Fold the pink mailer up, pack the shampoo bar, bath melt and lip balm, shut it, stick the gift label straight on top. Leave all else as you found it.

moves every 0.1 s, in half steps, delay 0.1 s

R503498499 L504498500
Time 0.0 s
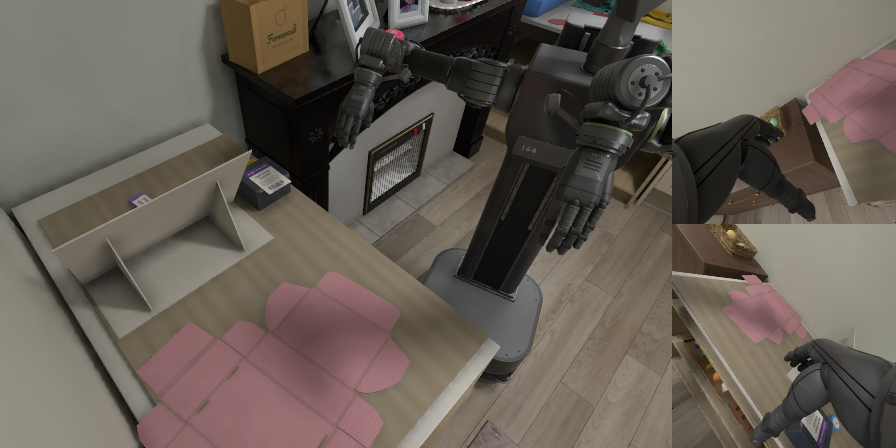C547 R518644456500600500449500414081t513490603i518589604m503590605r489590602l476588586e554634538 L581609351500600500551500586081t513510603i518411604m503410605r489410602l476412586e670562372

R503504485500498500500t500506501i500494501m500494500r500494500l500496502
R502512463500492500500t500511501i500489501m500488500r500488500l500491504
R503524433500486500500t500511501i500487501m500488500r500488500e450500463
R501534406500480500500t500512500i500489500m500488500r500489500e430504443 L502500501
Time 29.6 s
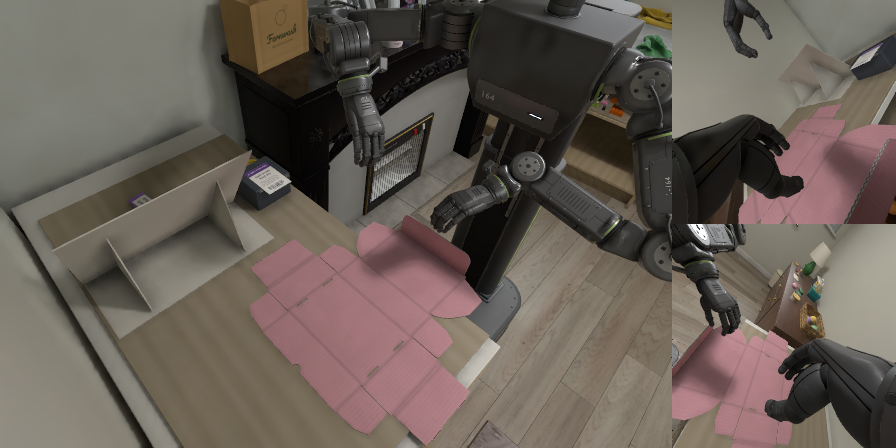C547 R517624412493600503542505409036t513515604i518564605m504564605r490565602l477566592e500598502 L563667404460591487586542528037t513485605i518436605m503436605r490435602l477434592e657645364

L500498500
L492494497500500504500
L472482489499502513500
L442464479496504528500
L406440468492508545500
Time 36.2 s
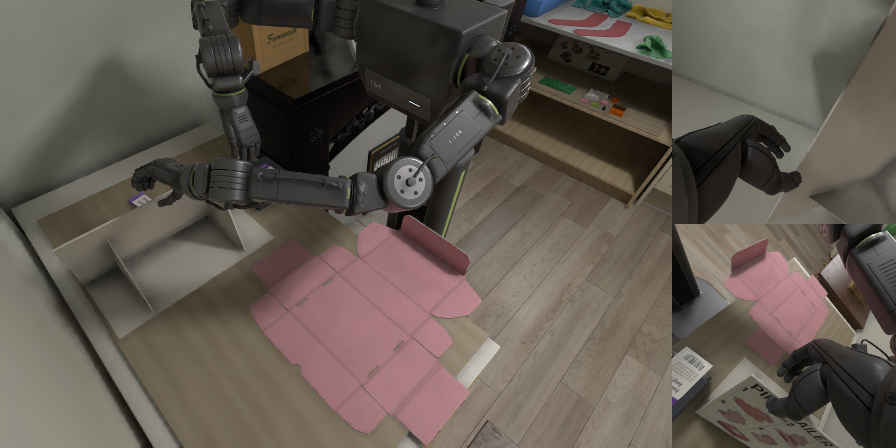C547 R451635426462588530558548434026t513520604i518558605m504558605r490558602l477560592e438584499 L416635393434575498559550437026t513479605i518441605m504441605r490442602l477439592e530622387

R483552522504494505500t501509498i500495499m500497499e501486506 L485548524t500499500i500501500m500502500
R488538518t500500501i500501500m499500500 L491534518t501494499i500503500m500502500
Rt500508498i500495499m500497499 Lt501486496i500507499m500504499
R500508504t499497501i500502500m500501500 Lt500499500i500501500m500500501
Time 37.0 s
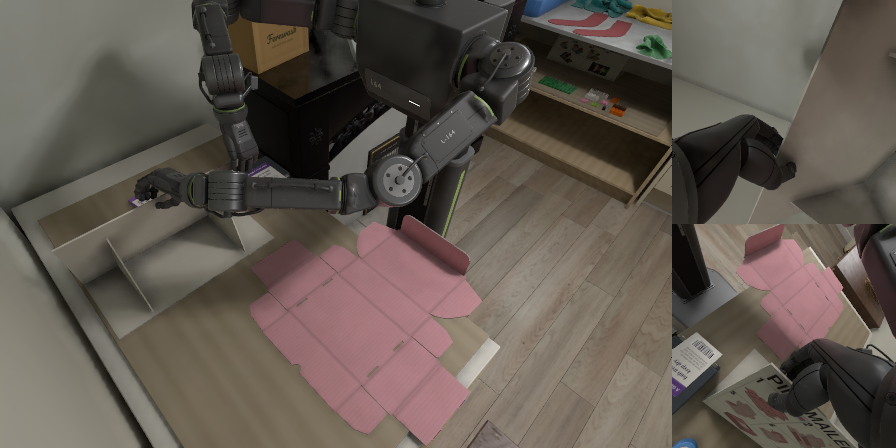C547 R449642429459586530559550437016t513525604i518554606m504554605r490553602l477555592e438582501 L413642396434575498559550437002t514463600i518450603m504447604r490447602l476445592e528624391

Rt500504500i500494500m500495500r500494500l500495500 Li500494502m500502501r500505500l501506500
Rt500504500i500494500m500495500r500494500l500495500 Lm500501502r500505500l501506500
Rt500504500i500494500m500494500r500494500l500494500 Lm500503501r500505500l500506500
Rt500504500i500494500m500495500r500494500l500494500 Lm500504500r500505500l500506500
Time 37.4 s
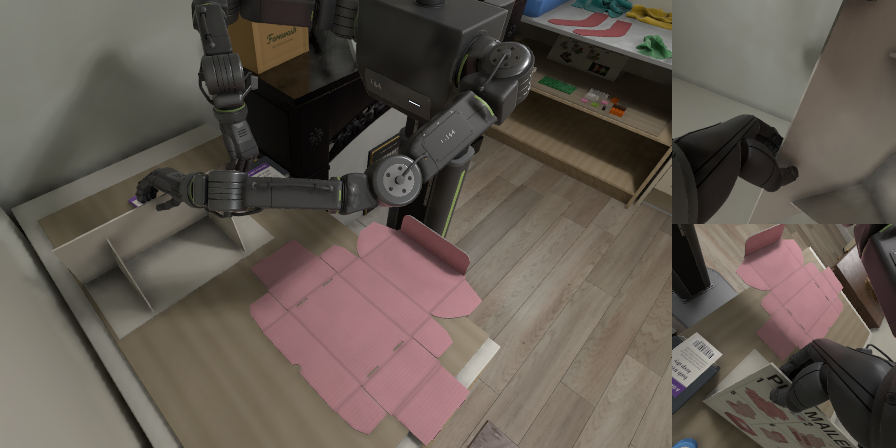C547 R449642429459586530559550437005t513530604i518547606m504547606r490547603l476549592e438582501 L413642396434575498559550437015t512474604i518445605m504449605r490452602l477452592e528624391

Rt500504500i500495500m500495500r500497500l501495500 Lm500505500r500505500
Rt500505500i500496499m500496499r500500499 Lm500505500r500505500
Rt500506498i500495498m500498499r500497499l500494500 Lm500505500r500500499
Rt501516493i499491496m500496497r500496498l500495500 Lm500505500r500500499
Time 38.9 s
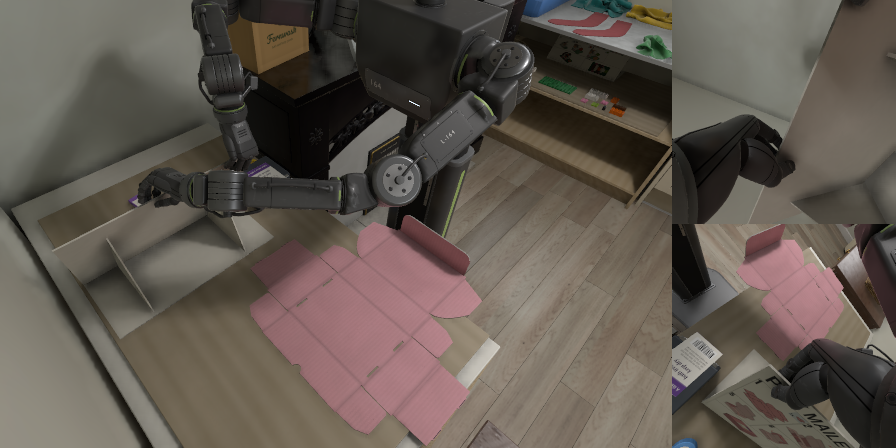C547 R449642429459586530559550437000t513532604i519542606m503543605r489543602l477542593e438582501 L413642396434575498559550436000t513465603i518455603m502455606r490455602l477456592e528624391

hold
R506496499 L506496499
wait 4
R503496502500496500500 L510496495500494500500i499506498m502511495l500501500
R502496504500492500500e502488501 L515496491500490500500
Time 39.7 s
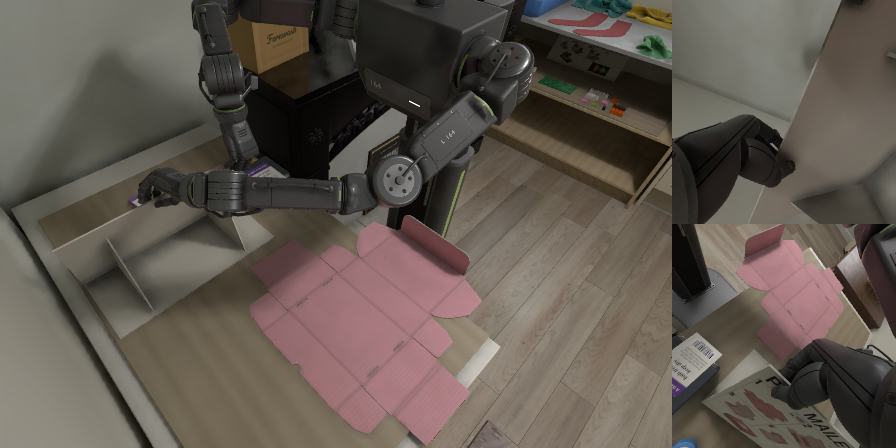C547 R449642429459586530560550437000t513532604i519542606m503543605r489543602l477542593e438582500 L413642396434575497559550437000t513465603i518455603m502455606r490455602l477456592e528624391

R500496507500484500500i497485493r501497499l502496498e503480502 L521494485500482500500
R498496511500476500500e505472503 L528496482500476500500m503512494
R494496513499472502500e505472508 L529496481502470501500
R490496515500470500500e502482511 L530496483502468501500
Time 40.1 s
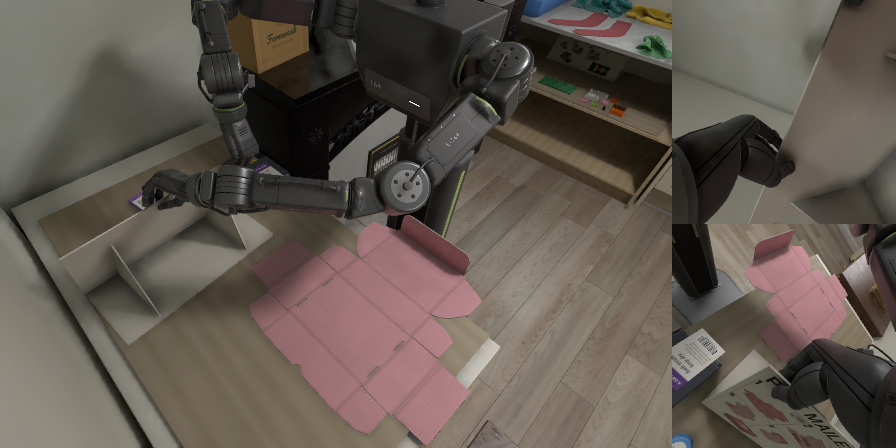C547 R448642430456586526566550444000t512532604i518542605m503543605r489543602l476542592e438578501 L416642393435575490566549443000t513466603i517455603m501456606r490455602l477457592e533626386

R485496516500470500500 L528496487502468501500
R482496517500470500500t504526487i499486493l503497498 L525496490502468501500
R477498516499470502500e500494514 L523498491500468500500
R475498517499470502500e501488513 L520498491499468502500m503512493
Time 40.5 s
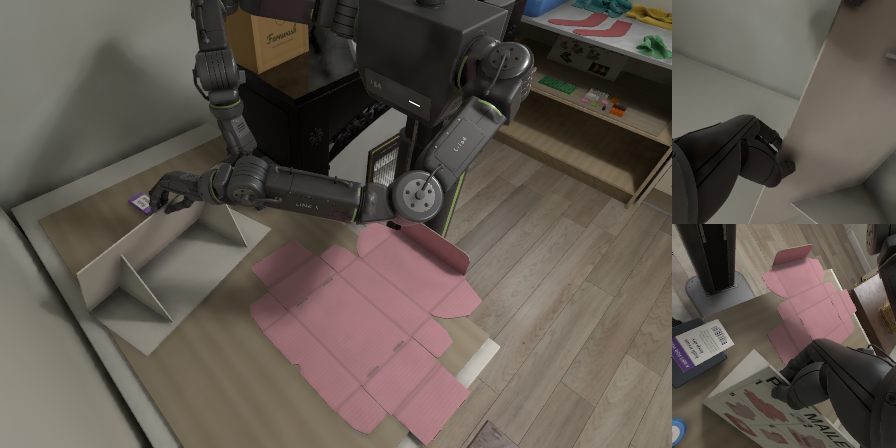C547 R445641432453586518575550456000t512532604i516542605m503543605r489543602l477542592e438577504 L420642391437575480574550455000t513466603i517455603m501456606r490455602l477457592e538629384

R470498517499470502500i500487494e501490513 L517496492499468502500
R469496515500470500500 L516496494501466503500
R464496515500470500500 L514498497502466501500m499510494
R461498516500468500500i496486493l501498499 L511498498502466501500
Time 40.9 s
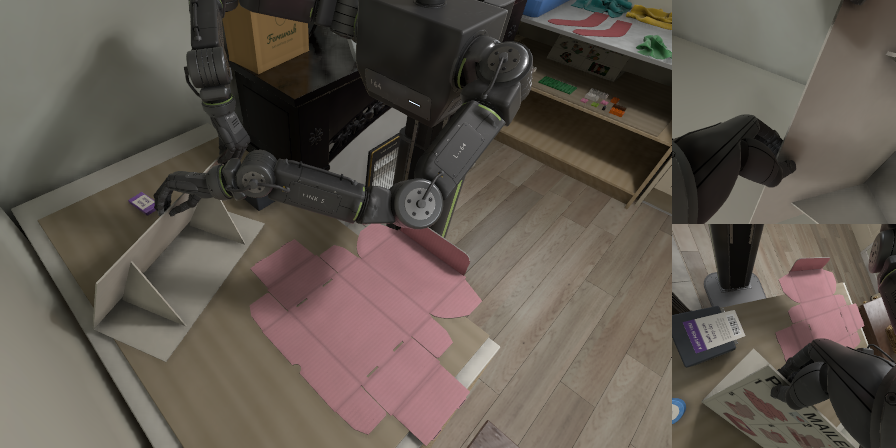C547 R439641435450586509581550471000t514532604i521541605m503543605r490543602l478542592e438576507 L422641389442575468581550470000t514466603i517455603m507456606r490455602l477457592e539636388

R457498515500468500500e500500512 L507498500500466500500
R454498516499468502500e502492508 L504498500500466500500
R452496515499470502500e502492508 L502496504500468500500
R451496513499470502500e500500507 L501498506500468500500e479508536
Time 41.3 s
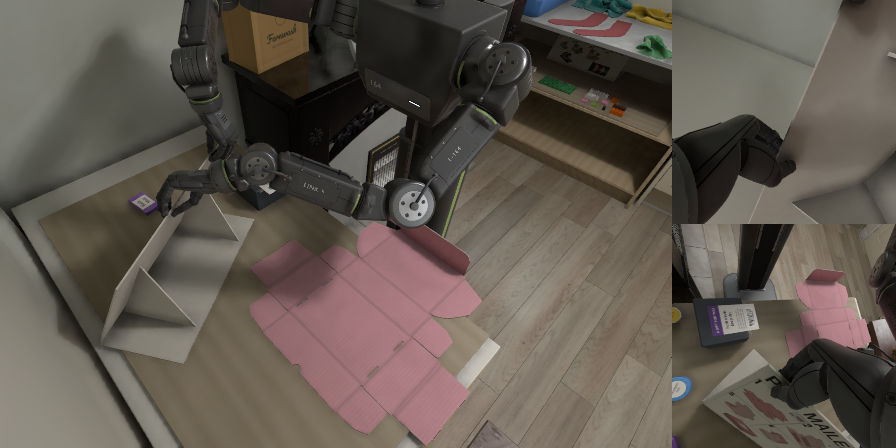C547 R432642436449586501585550483000t513532604i518542605m503543605r490543602l477543592e438576509 L423642389447575460585550482000t514466603i517455603m506456606r490455602l477457592e537640395

R446496513499470502500e498506503 L498498506499468502500e477498528
R443496511500470500500e498502499 L495498508499468502500e474488521
R441496510500470500500e502496494 L492498509499466502500e469480518
R437496509500470500500e501498491 L489498510500468500500e465474518
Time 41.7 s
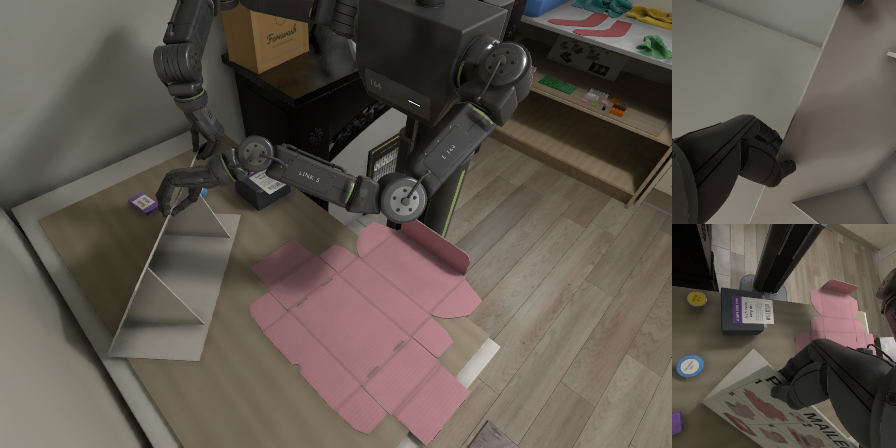C547 R424641438450586493587550497000t513532604i518542605m502543605r490543602l477543592e438576509 L422642390455575452586550496000t514466603i517455603m506456606r490455602l477457592e534640399

R435498508499470502500e500502488 L488498511500468500500e462468518
R434498507499470502500e501502484 L485498512500468500500e458464521
R442500505499474502500e501498479 L485500512500472500500e460464522
R452498505499478502500e501498479 L486500510500478500500e465468520
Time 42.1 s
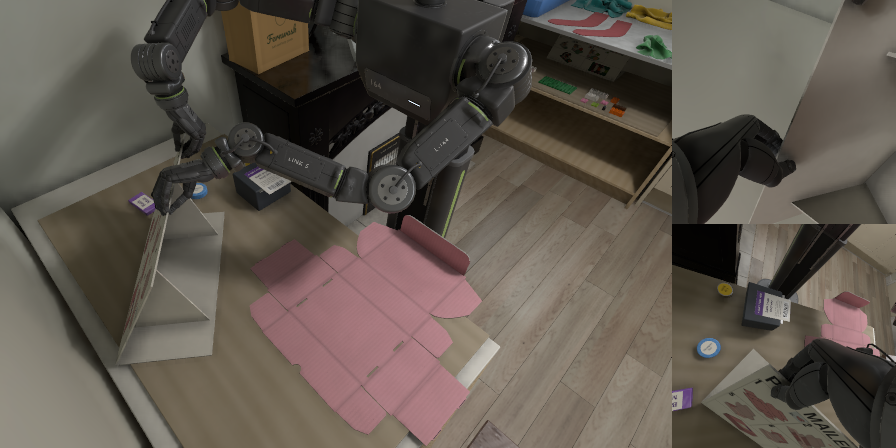C547 R413642439452586485586550511000t513532604i518542605m502543605r489543602l477543592e438576508 L419642391463575445586550511000t513466603i517455603m506456606r490455602l477457592e528635401

R470498502 L491500506500486500500e476476515
Lt502480491m498511494r500503499
hold
hold
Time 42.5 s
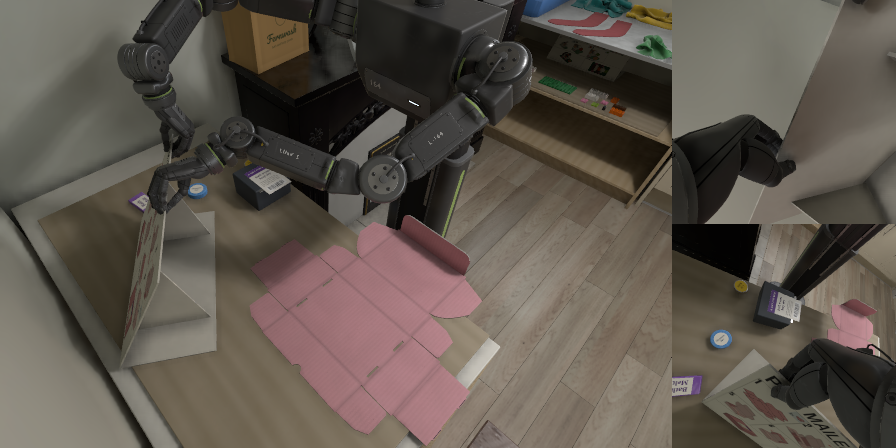C547 R409642439452586482585550516000t513532604i518542605m502543605r489543602l477543592e438576507 L418642392467575443585550516000t513465603i517455603m506455606r489455602l477457592e526632403

hold
Lm498512493r501505498
R503498499500500500500t501520491i498489495m501496498r500498499l500498499 Lt502485493i500505498m498510495r501503499
Rt500507498i499496499m500499500r500499500l500499500 Lt501495498i500502499m499503498r500501500
Rt500499500i501500500m500501500r500501500l500501500 Lt500501500i500499500m500499500r500499500l500499500
Rt500499500i502501500m500501500r500501500l500501500 Lt500501500i500499500m501499500r500499500l500498500
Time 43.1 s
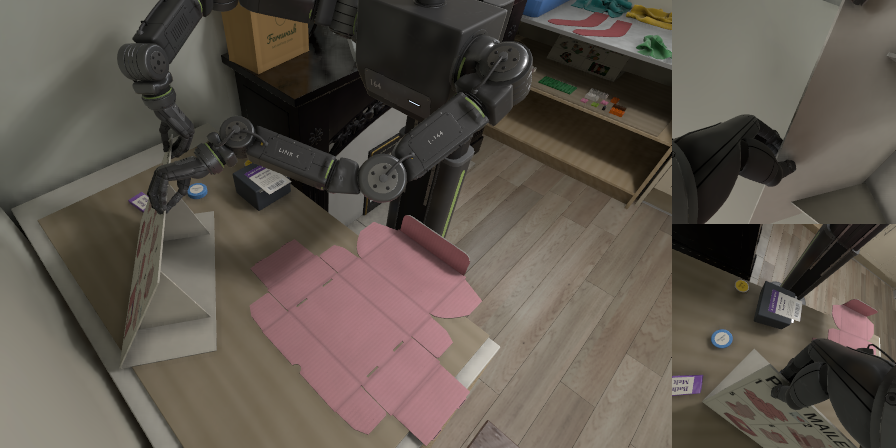C547 R409642439452586482585550517000t513532604i517543606m502544605r489544603l477543592e438576506 L418642392467575443585550516000t513466603i518454604m505455606r489454603l477457592e525632403

Rt500498499i501504500m500502499r500502500l500502500 Lt500502500i500498500m501498500r500498500l500497500
Rt500498500i500503500m500503500r500503500l500503500 Lt500502500i500498500m500498500r500497500l500497500
Rt500495500i500508500m500507500r500507500l500506500 Lt500506500i500493500m501493499r500493499l500495500
Rt500491500i501515499m500511500r500511500l500512500 Lt500508501i500490501m499491499r500491499l500488500
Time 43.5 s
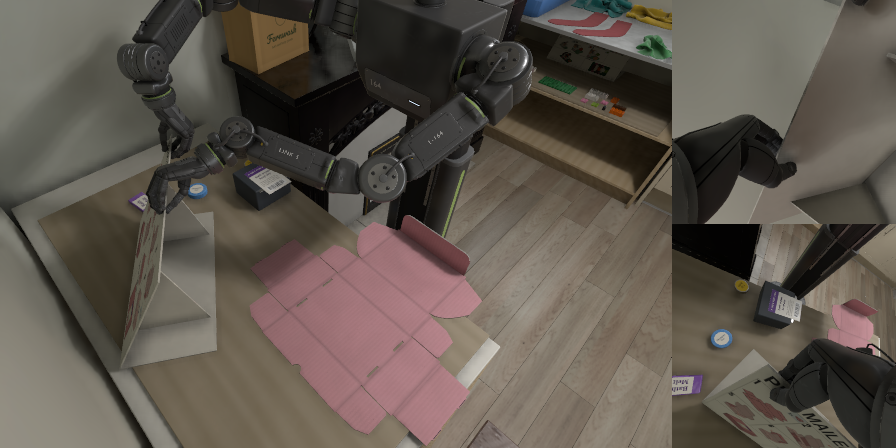C547 R409642439452586482585550516004t513529604i518544606m502546605r489546603l477546592e438576506 L418642392467575443585550516004t513468603i518452604m506452606r489452603l477454592e526632403

Rt500493500i500514499l500509500 Lt500508501i500492501
Rt499497500i500509499m501506500r500506500l500506500 Li500497501m498496500r500495500
Ri499502500l500504500 Lt499503501m498499500l500496499
Lr500499500
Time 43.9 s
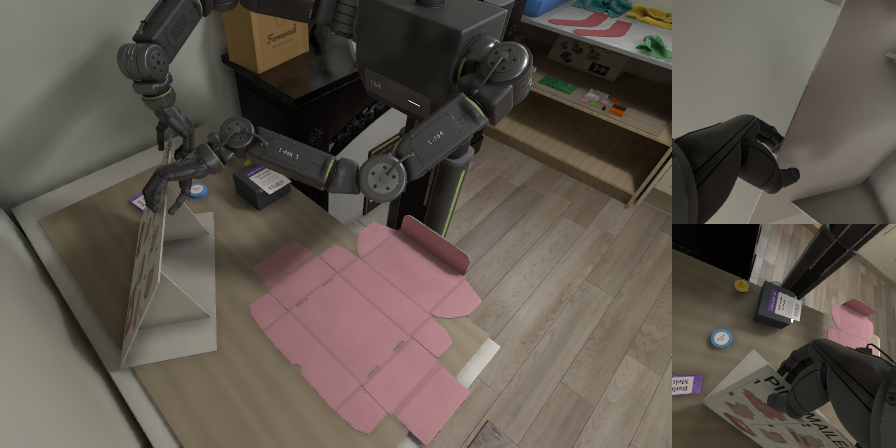C547 R409642439452586482585550516023t513522604i518558605m503557605r489557603l477556592e438576506 L418642392467575443585550516021t513477604i518444605m504444605r489443602l477442592e526632403

R504494500t500497500i500502500m500503500r500503500l500505500 L507492500t500503500i500497500m499497500r500498500l500496500
R517474504t500493500i500506500m500507500r500507500l500508500 L518474502t500507500i500493500m500493500r500494500l500493500e502486478
R530450505t500498500i500501500m500502500r500502500l500502500 L532452506t500502500i500498501m500498500r500498500l500498500e508474458
R544424505498506499500e514454516 L552444519504504498500t500506500i500494500m500495500r500494500l500495500e518466435
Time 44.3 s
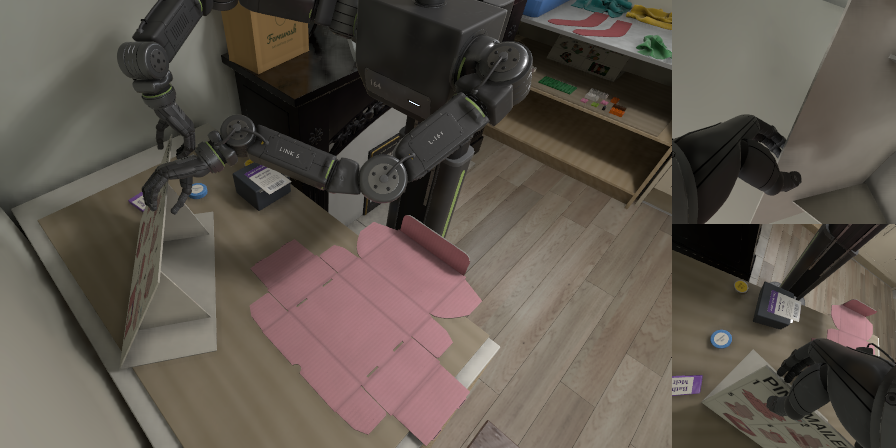C547 R410639439452586482585550516031t512518604i518561605m503561605r489561603l477563592e439574508 L419639392467575443585550516030t513482605i518439605m504439605r489439602l477437592e526631400

R554410501498516496500i500498500e517444514 L571452534507512493500t500510500i500491500m500491500r500491500l500491500e529476433
R555410495497528493500e519446508 L587488556513522484500t500512500i500489500m500489500r500489500l500489500e544500440
R553416489497540491500 L597522575516532479500e552522453
R547434483496546488500 L603550588519538474500t500504500
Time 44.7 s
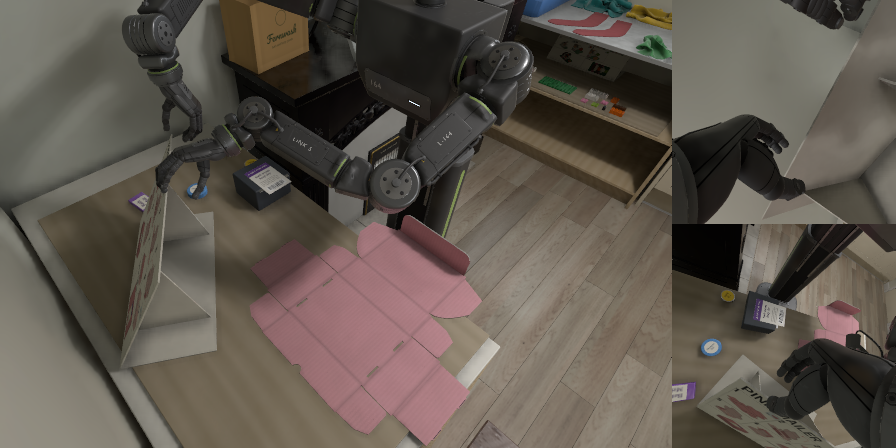C547 R418626439452587486587549506027t512520604i518559605m503559605r489559603l477561592e441566510 L430635399466579449589545511050t512492605i518429605m504429605r489429602l476426592e532630391

R544450481494550487500 L603562591522540474500
R544466481494552487500 L603568588525542473500e559518457
R544474481493552488500 L600570581526542474500e559496443
R545484482493554488500 L597576567531540475500e561492442
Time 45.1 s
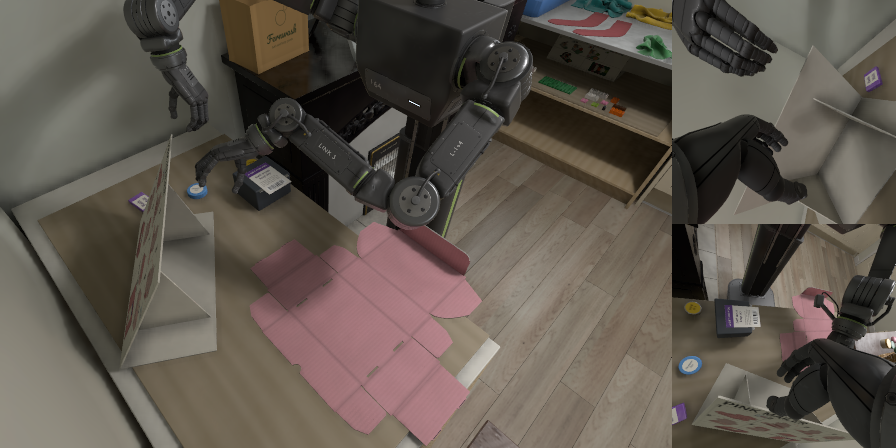C547 R424620436456590496588543480027t512520604i518559605m503559605r489559603l477561592e442563511 L445645413467588466594533495053t512493605i518428606m504428605r489428602l476426592e541634385

R545490479493552488500 L592580553535538475500e569504452
R544494481493552488500 L585582538540536478500
R544496481493552488500 L582582527542534479500
R544498481493552488500 L586580515541534481500
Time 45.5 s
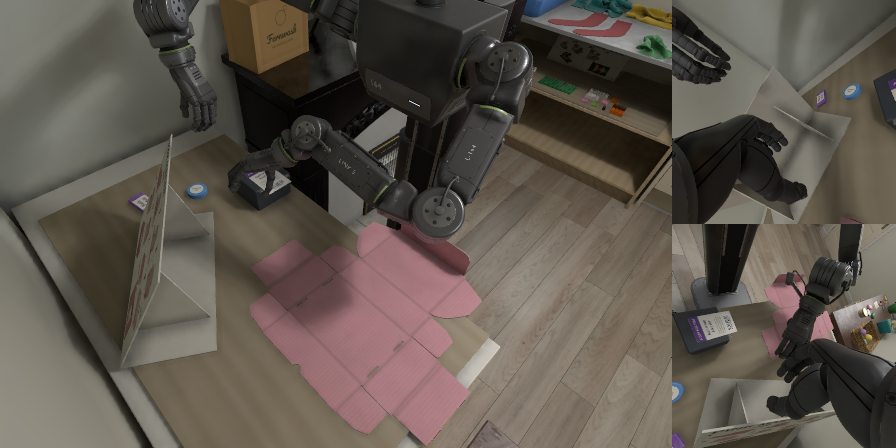C547 R431619434461592504581537455027t512520604i518559605m503559605r489559603l477561592e443561511 L458658421474596488595524482053t512493605i518428606m504428605r489428602l476426592e552636378

R544498481493552488500 L597574505540532478500
R545498482493552488500e500500504 L612550492528528475500
R544498483493552488500 L630524479517524470500
R544498483492552487500e496510507 L638492470499520468500
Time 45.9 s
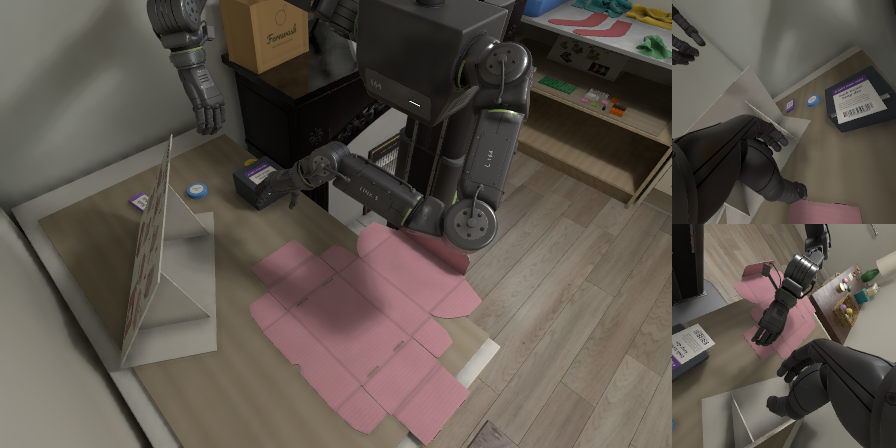C547 R437619431469594511568530433027t512520604i518559605m503559605r489559603l477561592e444560512 L474667421485599507594516470053t512493605i518428606m504428605r489428602l476426592e566636372

R542498482492552487500e498506503 L640472464488516466500
R542500482493552486500 L624462466483512470500
R541502484494554487500 L602466471483508475500
R541510484493554488500 L567476481
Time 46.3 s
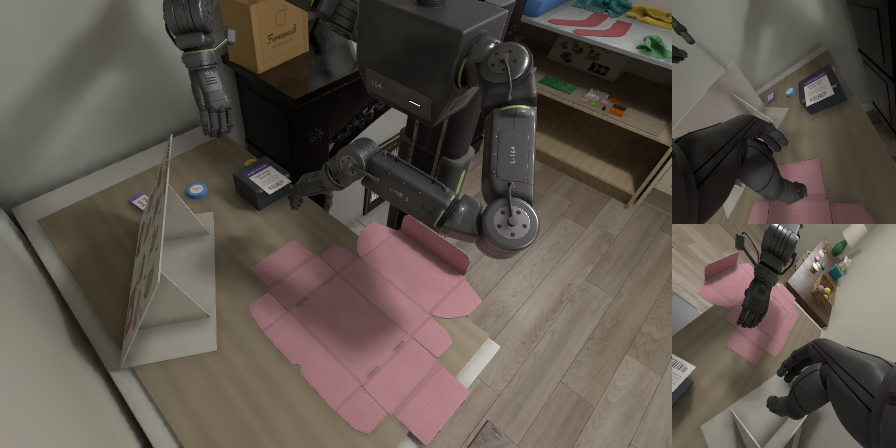C547 R444619428479597515548524416027t512520604i518559605m503559605r489559603l477561592e444560513 L494663416500600501593500463053t512493605i518428606m504428605r489428602l476426592e577628365

R541520484493552488500e499500497
R541536484493552488500e494510494 L515492495
R541552484492552487500e490522489
R540580486492552487500e485534483
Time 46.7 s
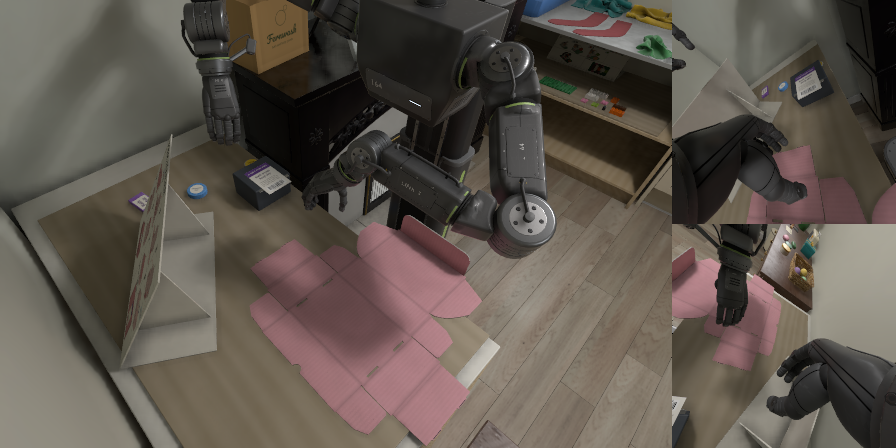C547 R450623425489598516524519405027t512520604i518559605m503559605r489559603l477561592e444560512 L498661414504600498593495463053t512493605i518428606m504428605r489428602l476426592e579625364

R540604486493550488500e480546475
R536608488495542490500e476558475
R531596489494534491500e479556474
R520566494
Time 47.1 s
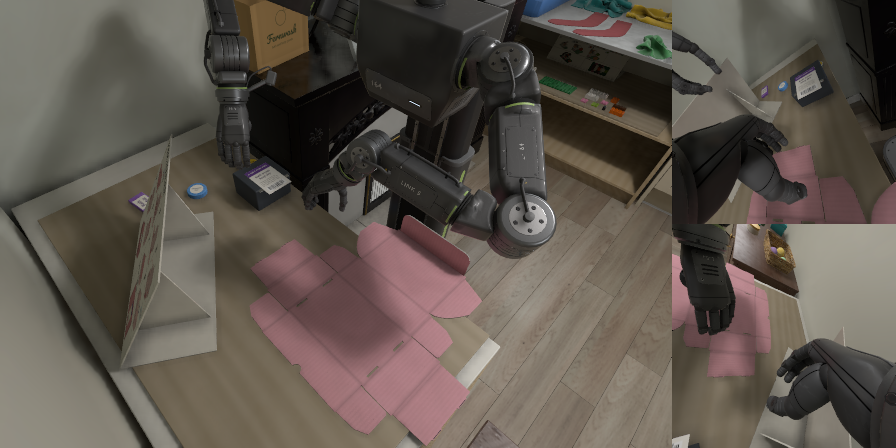C547 R455639423498599515502515401027t512520604i518559605m503559605r489559603l477561592e441568509 L498661414504600498593495463053t512493605i518428606m504428605r489428602l476426592e579625364

R513536499497512498500
L503500502
hold
hold
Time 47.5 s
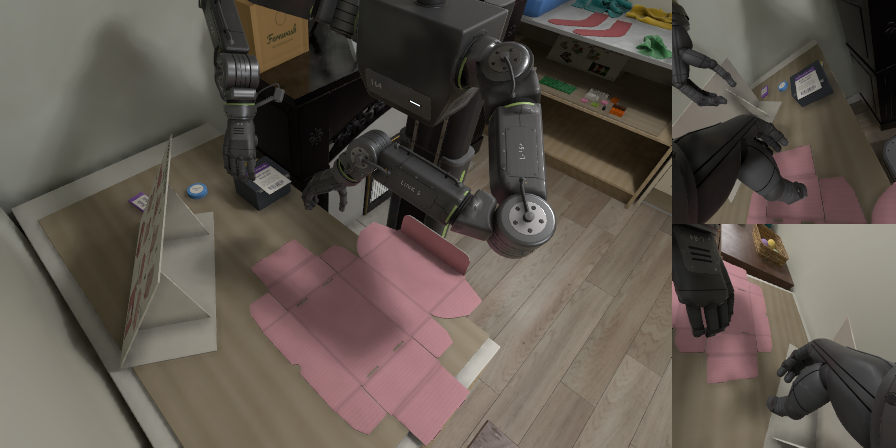C547 R457644423500599514497514401027t512520604i518559605m503559605r489559603l477561592e440570508 L499661414504600498593495463053t512493605i518428606m504428605r489428602l476426592e579625364

hold
hold
hold
R499500502 L499500502
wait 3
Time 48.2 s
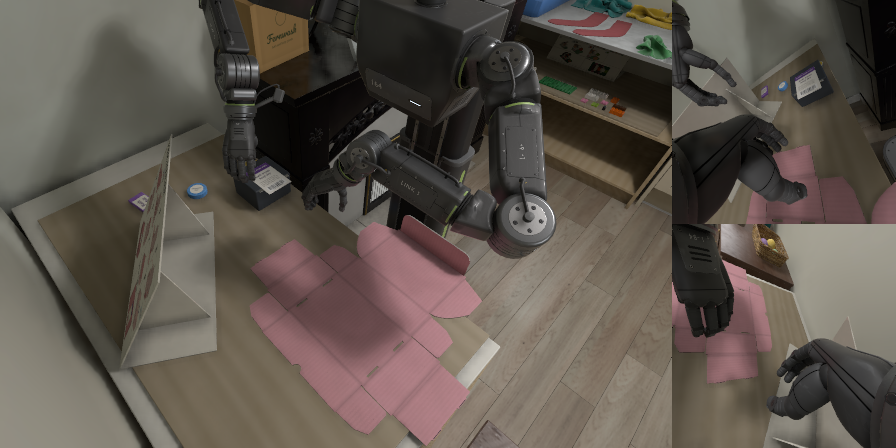C547 R456644423500599514497514401027t512520604i518559605m503559605r489559603l477561592e440570508 L498661414504600498593495463053t512493605i518428606m504428605r489428602l476426592e579625364

hold
B500503500
B500512499
B500526499
B500539499
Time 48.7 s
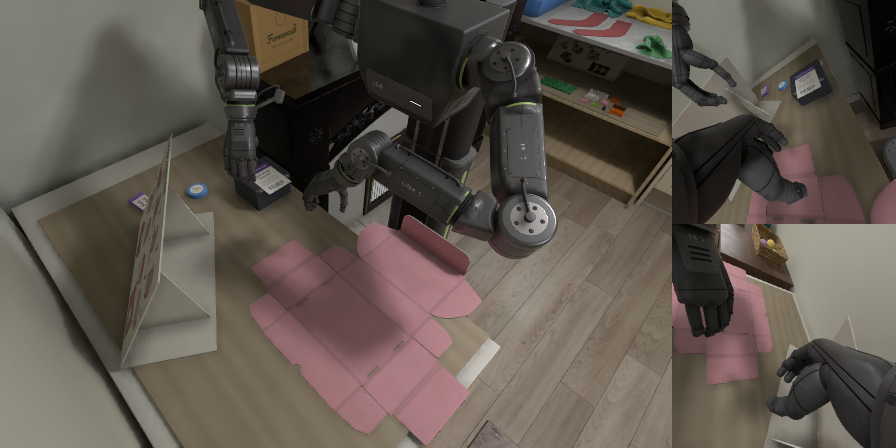C547 R459644420501599513496513401027t512520604i518559605m503559605r489559603l477561592e443570504 L500661412505600498592495462053t512493605i518428606m504428605r489428602l476426592e582625360

B500550499
B501558498
B501562497
B500562497
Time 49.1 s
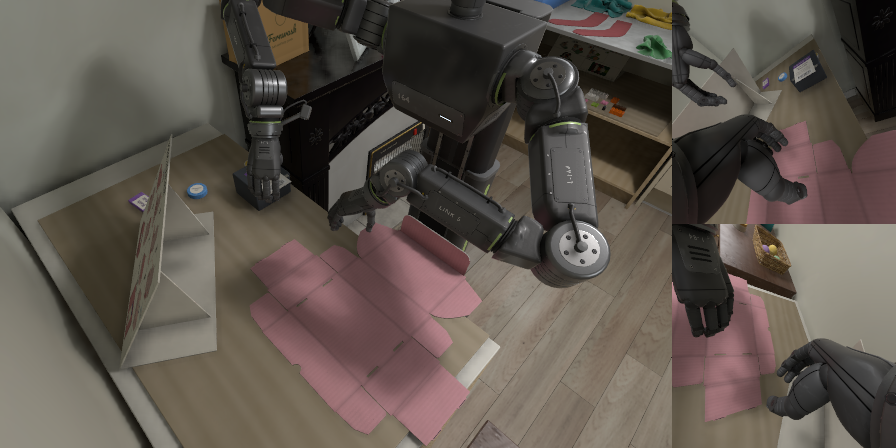C547 R475644402500599514496514401027t512520604i518559605m503559605r489559603l477561592e459570488 L517661394504600498592495462053t512493605i518428606m504428605r489428602l476426592e597625343

B500558498
B500552499
B500543499
B500531499
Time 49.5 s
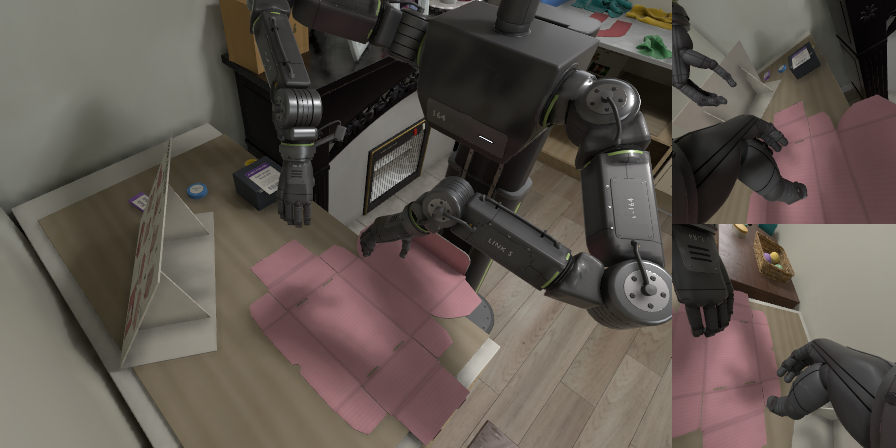C547 R490644387500599514495514401027t512520604i518559605m503559605r489559603l477561592e474570472 L532661378504600498592496461053t512493605i518428606m504428605r489428602l476426592e611625327

B500517499
hold
hold
hold
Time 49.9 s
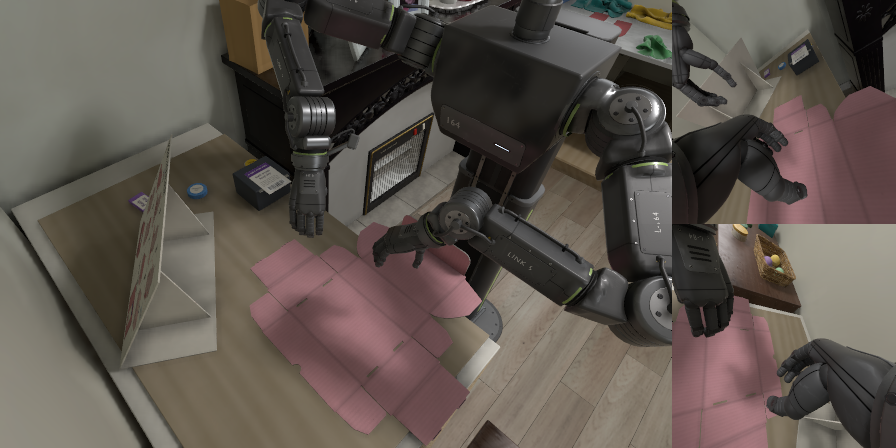C547 R492644384500599514495514401027t512520604i518559605m503559605r489559603l477561592e476571470 L534661375504600498592495461053t512493605i518428606m504428605r489428602l476426592e613626324

hold
hold
hold
hold
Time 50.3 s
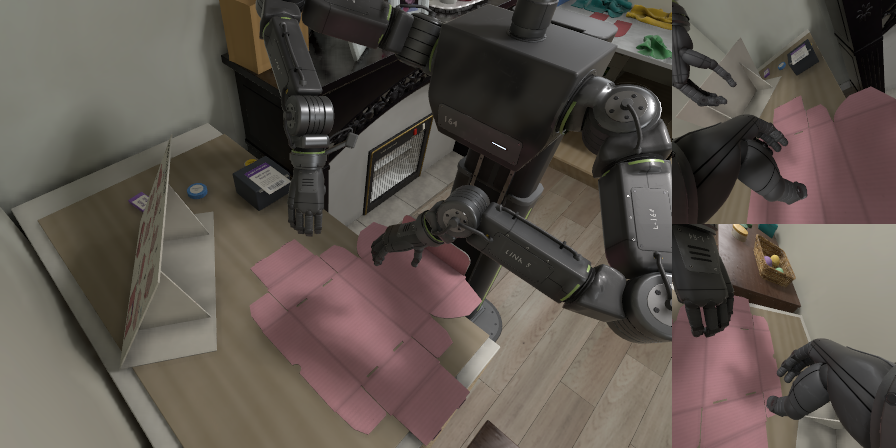C547 R492644384500599514495514401027t512520604i518559605m503559605r489559603l477561592e476570469 L534662375504600498592495461053t512493605i518428606m504428605r489428602l476426592e614625324

hold
R488520482504510498500t500497500i500503500m500503500r500503500l500504500 L518516516498506499500
R474540459508520498500t500496500i500504500m500504500r500504500l500505500 L538536527498510496500
R457566434513532494500t500496500 L563560543497518493500
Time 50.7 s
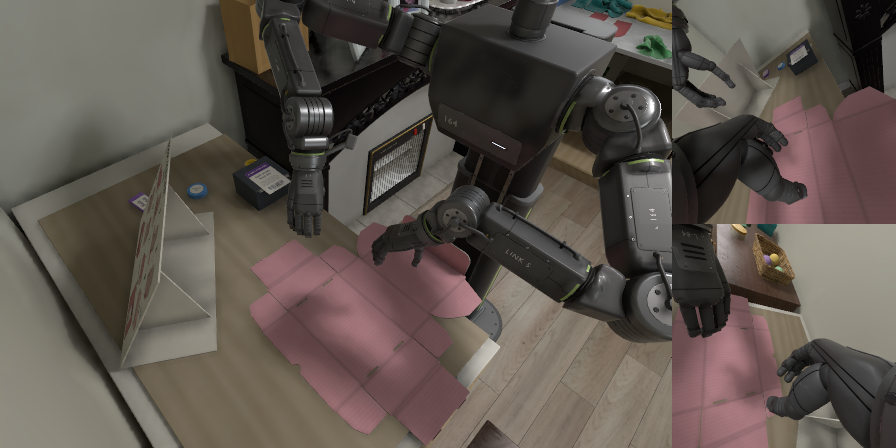C547 R490646382502599515492516402031t512518604i518561605m503561605r489562603l477564592e476571466 L536663377505600497591495459053t512493605i518428606m504428605r489428602l476426592e615626324

R444584416516542494500 L578576553495522492500
R438594408518546495500e516556372 L587584564495526490500
R433598404518550495500e526566364 L591588566495526490500
R433600402519550496500 L593590570495526490500
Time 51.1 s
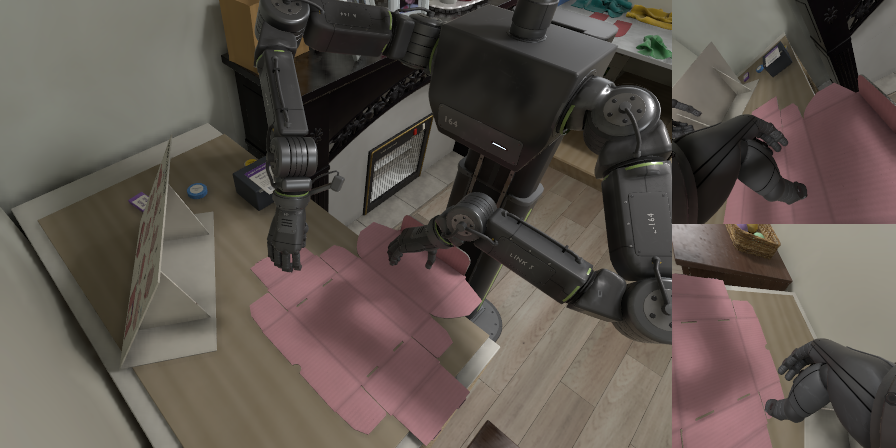C547 R482659369510597524471526408035t512516604i518563605m503563605r489563603l477566592e478579449 L548676385509599494585489449053t512493605i518428606m504428605r489428602l476426592e620632326

R433602404518550495500 L590588568494526491500
R441606412517546496500 L579584558495522492500
R451608425512538496500e568632391 L562574547495518492500
R468604451508526498500 L540562531
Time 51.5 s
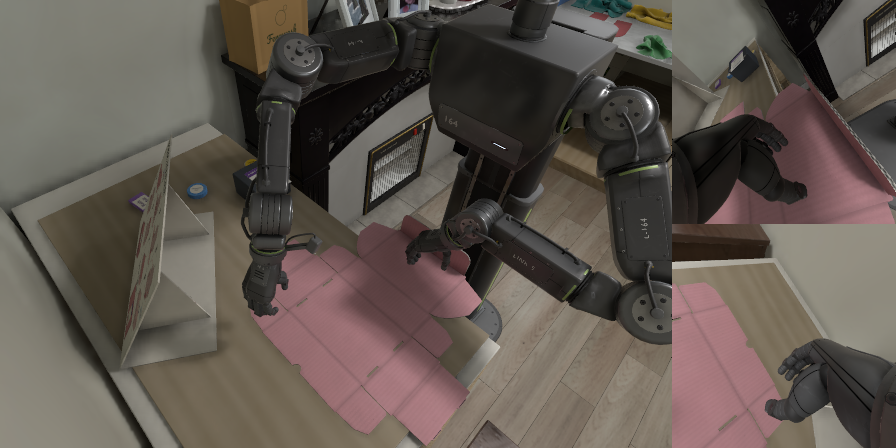C547 R472675355520593530451536420035t512516604i518563605m503563605r489563603l477566592e485595429 L560689394512599490578484439053t512493605i518428606m504428605r489428602l476426592e625638331

R485592476 L524552518
R494564494 L511546509
R499540502 L506542506500502500500
R501534503499502502500 L501542503
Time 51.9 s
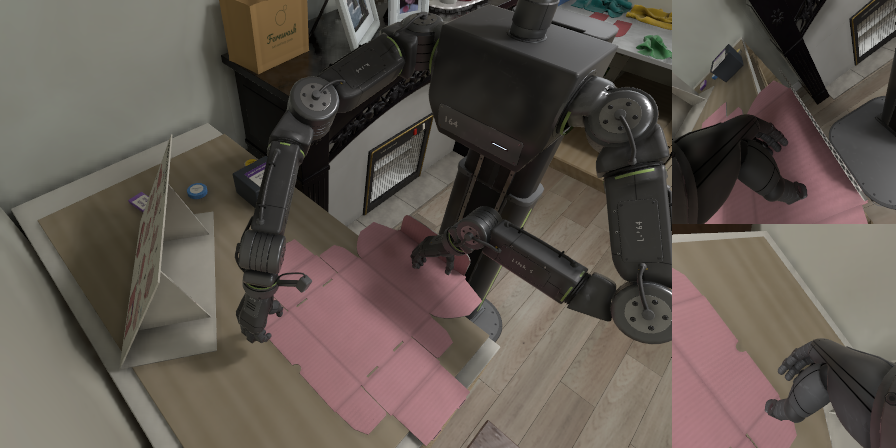C547 R470687352522593531447538424035t512516604i518563605m503563605r489563603l477566592e491607423 L563697396514598489576482437053t512493605i518428606m504428605r489428602l476426592e626641333

R503544502 L501538503
R503556502 L502528501
R506560506
R515550514 Lm500498501
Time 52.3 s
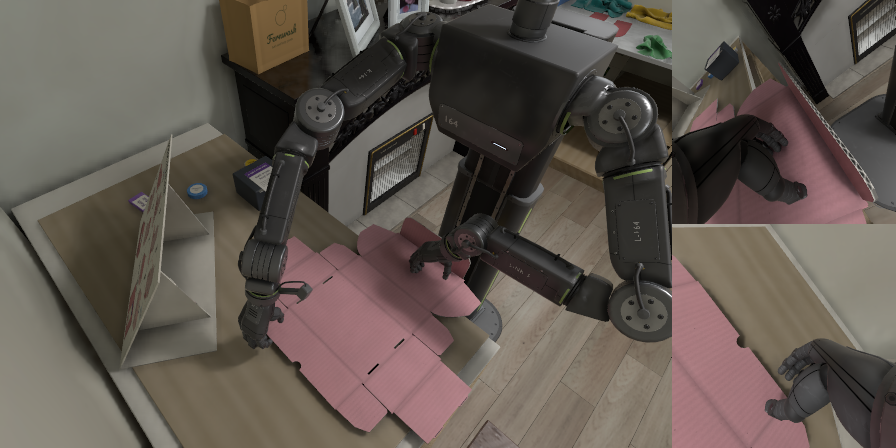C547 R470694352522593531446538425035t512516604i518563605m503563605r489563603l477566592e495613421 L563701396513599489576483437052t512493605i518428606m504429605r489428602l476426592e626642334

R524536525 L503508499
R533520533 Lm499497501
R537510536 L503502499r500499501
R529502528 L501480498
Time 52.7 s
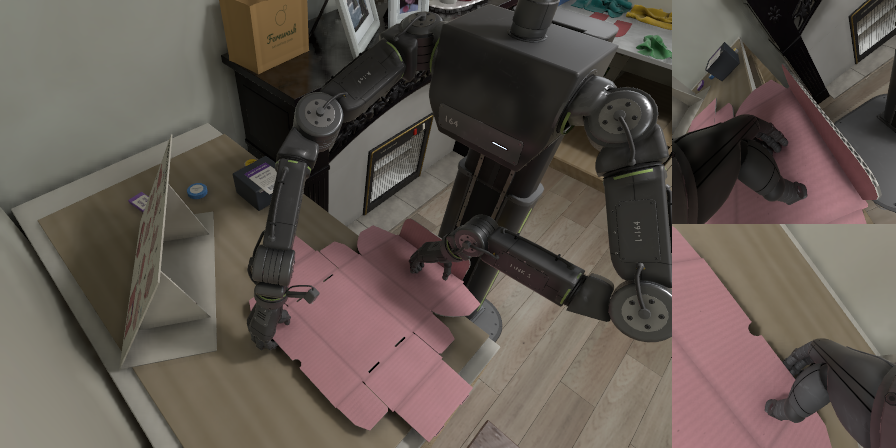C547 R474698356522593530446537425036t512516604i518566605m503563605r489563603l477566592e492613425 L563701396512599489576484437052t512493605i518428606m504430605r489428601l476426592e627642334

L495454492t500503500i500497500m499493501r500496501l500497499
Ri500495500 L473444468500498504500t500509500i500491500m499486501r500490500l500493498
L450448441500496512500t500514499i500489500m500485499r500489500l500489496e489458469
L426468416498496518500t500514498i500488499m501487499r500489500l500489495e492456468
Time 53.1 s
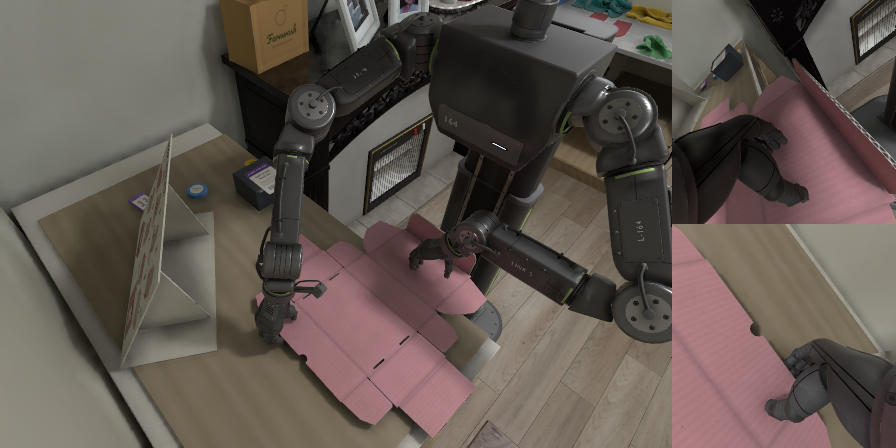C547 R476699358522593530446537425035t512515604i518563605m503563605r489563603l477566592e490611427 L560694392511599489577485438070t512501605i518420606m503417606r490419602l476419589e626639331

L412486400498496522500m501493499r500493500e490458472
L405496393496494524500i500494499r500494500e489464476
L404502390497494527500
Ri500501500 L406506391497494527500
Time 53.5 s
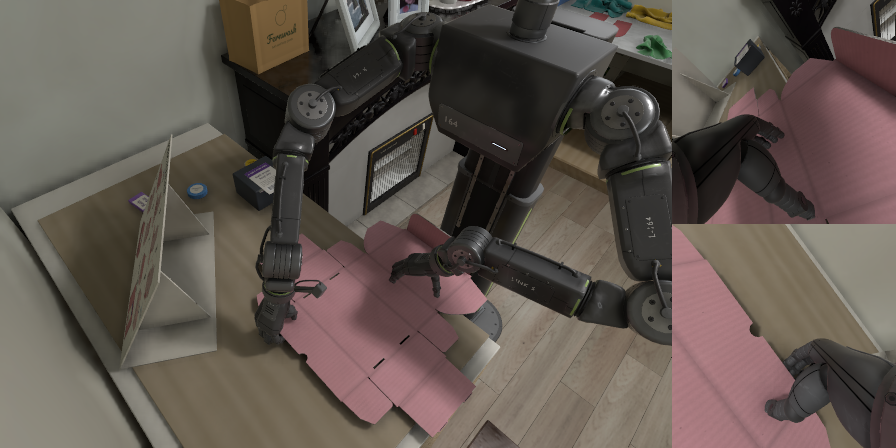C547 R476699358522593530446538425035t512515604i518562605m503563605r489563603l477566592e490611427 L546693377500599488579493440081t512510603i518411604m504410605r490410603l476412586e624633327

L413512399496494524500
L435524424498496518500
L458538451
L479548477498498506500
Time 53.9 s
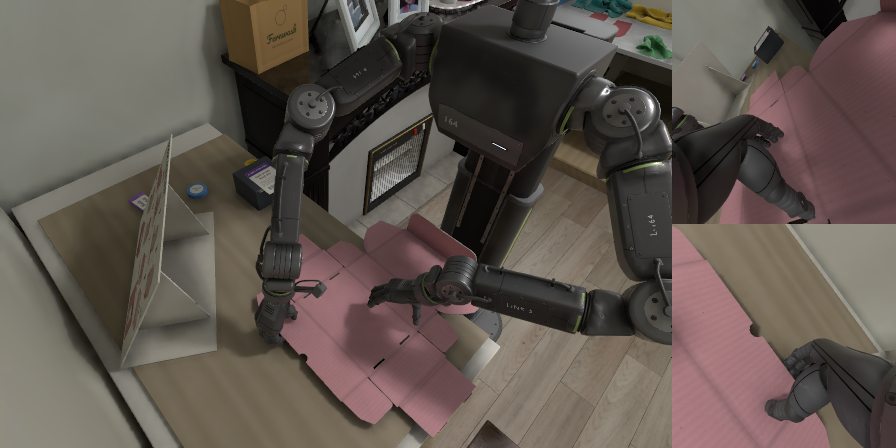C547 R476699358522593530446538425035t512515604i518563605m503563605r489563603l477566592e490611427 L534696363490599487581501441081t512510603i518411604m504410605r490410603l476412586e621632326

L494550491
L498538499
L502522501499500502500
L502514501
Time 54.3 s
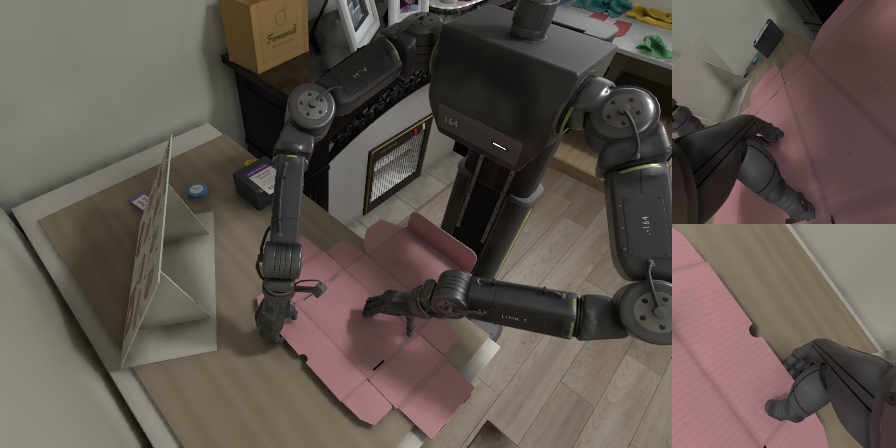C547 R476699358522593530446538425036t512515604i518565606m503563605r489563603l477566592e490611427 L532701362488598487581502442081t512511603i518411604m504410604r490410603l476412586e621634328

Ri500497500 Lm500500501
hold
Lt501499501
Ri500496499
